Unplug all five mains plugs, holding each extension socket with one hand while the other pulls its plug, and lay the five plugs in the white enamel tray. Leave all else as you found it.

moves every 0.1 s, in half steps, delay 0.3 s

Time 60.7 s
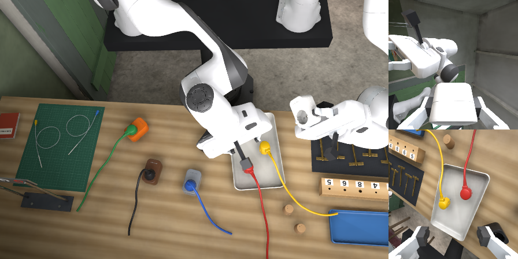C566 R514724337547588499415545471070e431663440 L553700345414450503550413498049e596654435

R489438521525500471500 L458498502
R489440521527500471500 L428500502e466492502
R491438524526500469500 L406500503
R495438526524500469500 L402500503
R501442528525502471500 L418498502
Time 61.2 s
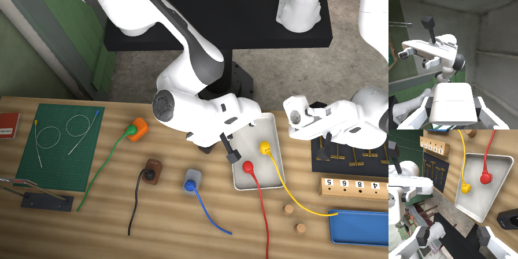C566 R511708343569571516431571486070e421657440 L542701346413450504550413498049e592653435

R522454533523500475500 L442498503
R540474536519500479500 L464500502
R554500533511500487500 L486500501
R549518521 L496500500
R539524512
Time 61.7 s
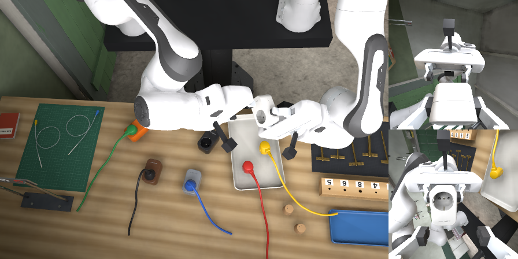C566 R517696352583549526449586501070e416654441 L525700346414450504550413498049e586652435

R526516507
R512506505
L500498500
hold
R500500498500500500460
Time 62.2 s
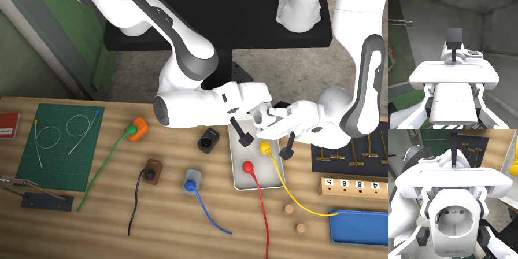C566 R525700354584548527450586502070e419656441 L525700346414450503550413498049e585652435

R500500500500500500460
R500502500500500500460 L500500500
hold
R500500500500500500460
R500498500500500500490
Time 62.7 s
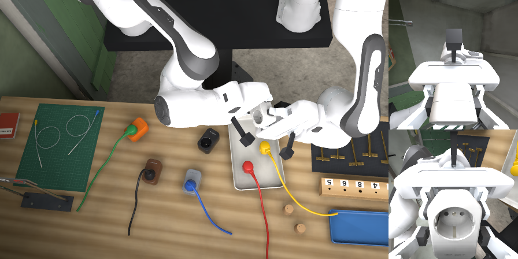C566 R525700354584548527450587502062e419656441 L525700346414450503550413498049e585652435

R500498500500500500490
R500500500500500500490 L500502500
hold
hold
hold
hold
